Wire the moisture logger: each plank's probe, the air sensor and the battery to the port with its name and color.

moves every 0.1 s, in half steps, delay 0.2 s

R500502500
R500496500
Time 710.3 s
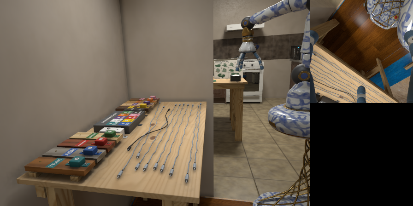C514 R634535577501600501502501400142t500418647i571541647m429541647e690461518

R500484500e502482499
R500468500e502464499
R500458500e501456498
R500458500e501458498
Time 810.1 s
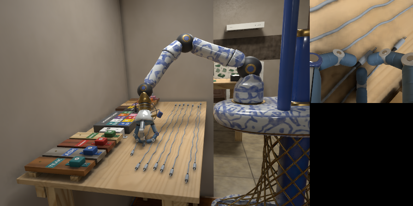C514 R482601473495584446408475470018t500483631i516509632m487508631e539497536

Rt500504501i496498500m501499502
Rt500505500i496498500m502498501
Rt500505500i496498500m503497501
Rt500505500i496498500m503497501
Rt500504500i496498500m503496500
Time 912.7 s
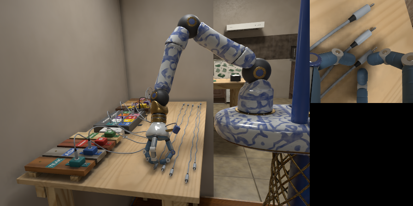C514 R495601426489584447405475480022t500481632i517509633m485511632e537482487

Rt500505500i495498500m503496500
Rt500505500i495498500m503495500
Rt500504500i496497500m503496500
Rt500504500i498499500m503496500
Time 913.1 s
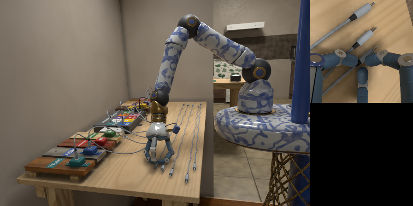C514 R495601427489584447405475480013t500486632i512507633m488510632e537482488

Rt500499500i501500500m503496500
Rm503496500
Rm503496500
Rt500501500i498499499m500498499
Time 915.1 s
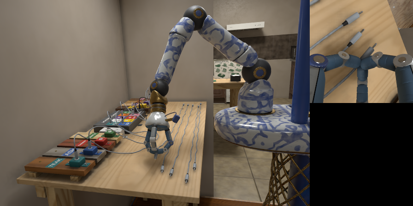C514 R495591426489584446405475480002t500490632i507503630m493506633e543475485

hold
R493486509509498499500
R485466518519496500500
R480446528531494501500
R470434539539492500500t500504498i498499500m505495496
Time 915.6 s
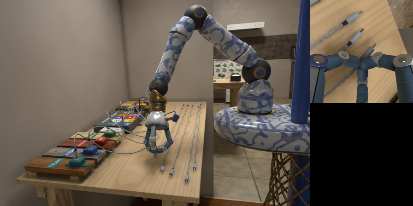C514 R494589427490585448405476479002t500490632i507503630m493506633e544473483

R460434549546492499500t500504497i497499499m506494495
R454442560548492499500t500505497
R449448567551492500500
R447454571551492500500
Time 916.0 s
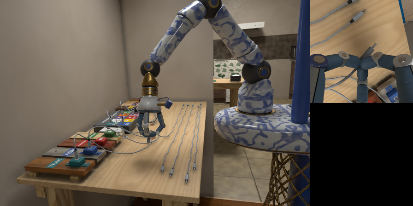C514 R488576436492596472407483468002t500490632i507503630m493506633e553466468

R443458573551492500500
R443462576551492500500
R443466576552490502500
R443470576552490502500
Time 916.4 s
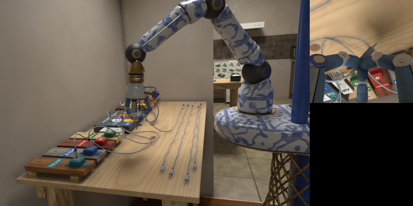C514 R476565452493599508409497459002t500490633i506503630m493506633e553468460

R442478579551492500500
R440488580551492500500e464556466
R441498581551492500500
R444508578548492502500
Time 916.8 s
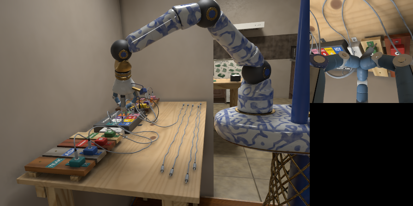C514 R464558470491590543412513454002t500490633i506503630m493506633e546477453

R452522572540492502500
R463534564531494501500
R475548552519496500500
R484558544510498501500
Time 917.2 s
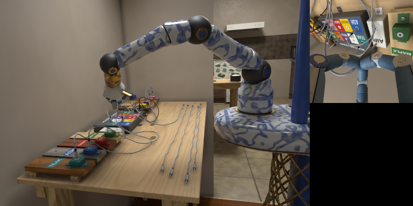C514 R452558487488571569414528456002t500490633i506503630m493506633e537491449

R492562537
R495558531t500504497m506495495
R496548521t500504498i498500500m505495496
R498534513
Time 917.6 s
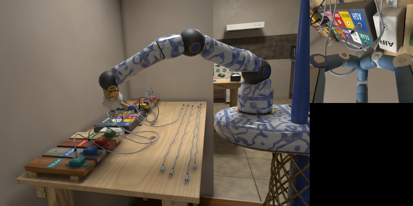C514 R448569497487565575415532458002t500490633i506503630m493506633e532500450

R501520506
R501508502
hold
hold
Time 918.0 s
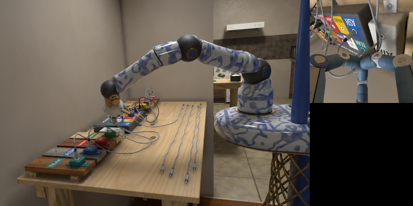C514 R447576500487565575415532458002t500490633i506503630m493506633e530504450

hold
hold
hold
hold
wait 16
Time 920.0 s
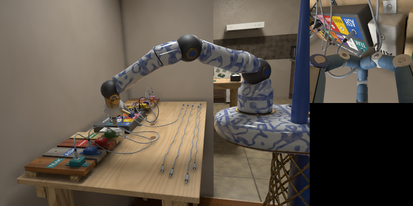C514 R447577500487565575415532458002t500490633i506503630m493506633e530504450

hold
hold
hold
hold
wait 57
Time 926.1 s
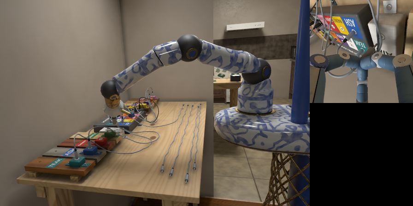C514 R447577500487565575415532458002t500490633i506503630m493506633e530504450

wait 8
R500506504501496502500
R501508509500492504500
R501508509500490504500
R501510509499492503500
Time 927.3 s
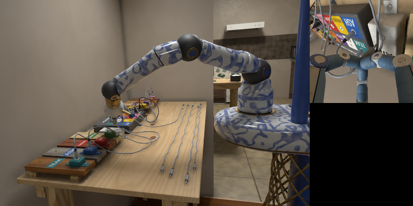C514 R447577501485564575416531456002t500490633i506503630m493506633e530504450

R500516504
R500516500500498500500
R501514495
R501510495
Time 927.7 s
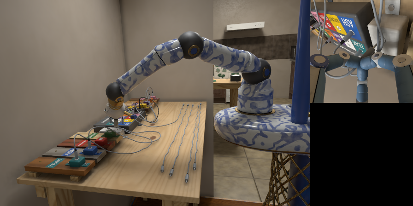C514 R447579502480564574417529452002t500490633i506503630m493506633e531502449

hold
hold
R500506500
R498508501
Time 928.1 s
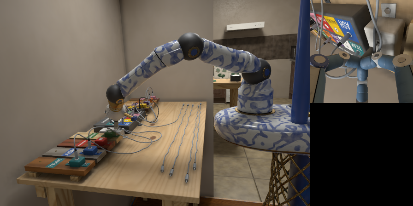C514 R447581501480564574418530452002t500490633i506503630m493506633e531503449

R497508502
R499508503
R500510500
R500512500
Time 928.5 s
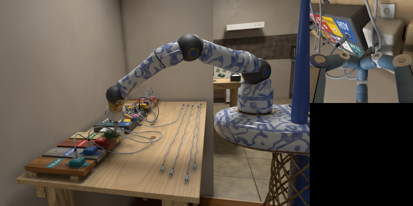C514 R447582501480564574418530452002t500490633i506503630m493506633e531504449

R500512500t500505497i498499499m507494495
Ri497499498m508494494
Rt500506496
hold
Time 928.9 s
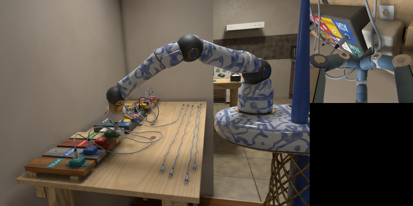C514 R447583501480564574418530452001t500490633i506503630m492506634e530504449

hold
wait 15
R500510496t500509494i493497496m512492490
R500514496t500513491i489494491m517489485
R500520496t500513490
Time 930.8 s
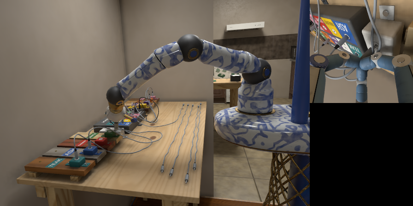C514 R447583501480565574418530452001t500490633i505503630m492506634e530504449

R500524496m518489484
R500530496i489494491
R500534496
R497538495503500501500t500514490
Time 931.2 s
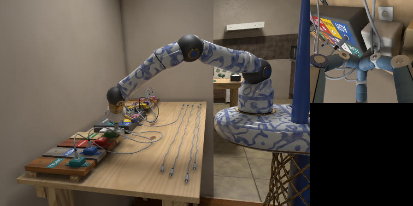C514 R447583501480565573417529452000t500490633i504502629m492505634e530505449

R497540495
hold
hold
R495528496
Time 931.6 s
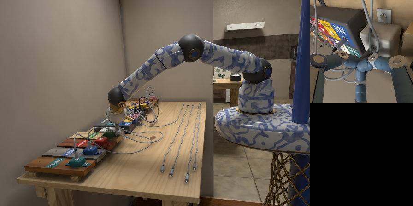C514 R448584501478565573418528451000t500489633i501500629m489505634e530505449

R495518496
R496510498i499499499
R499506498
R499506498
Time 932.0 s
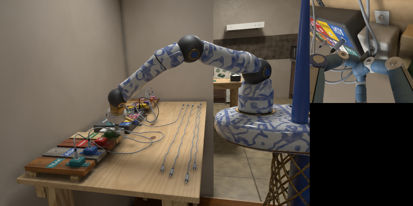C514 R447585501479565573418529450004t500489633i494497621m490506634e531505448

R499504498
hold
hold
hold
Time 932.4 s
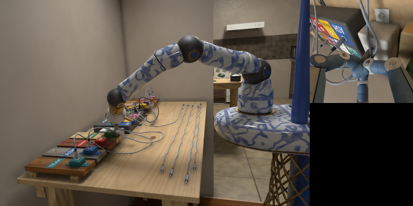C514 R447584501479564574417529452002t500491633i493497621m494508634e530505448

hold
Rt500512492i503501504m515488486
Rt500503496i511505508m506493493
Rt500493499i520511511m494500498
Rt500490500i522512512m490502499
Rt500490500i525514512m489503499
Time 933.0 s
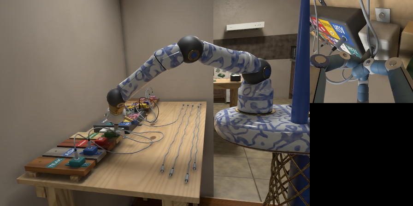C514 R447584501479564574417529452001t500491633i494497621m494508634e530505448

Rt500495500i524514511m494501500
Rt500499500i526514511
Ri527515512
R499514487501494497500i529516512
